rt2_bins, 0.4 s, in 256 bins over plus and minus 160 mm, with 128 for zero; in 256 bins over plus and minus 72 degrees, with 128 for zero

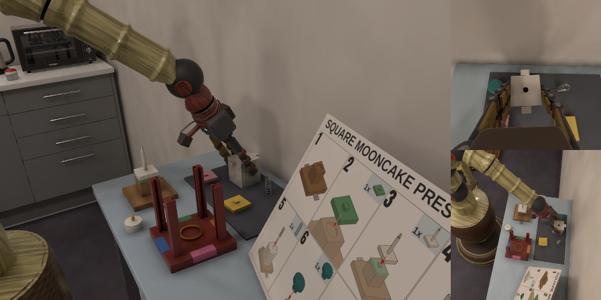R 672 27 55, 46 15 -87, 29 -96 0, 57. Camera 422 -817 486, 22 89 -41, 96 -27 -7

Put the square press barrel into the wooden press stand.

0 123 128 149 128 128 128 156
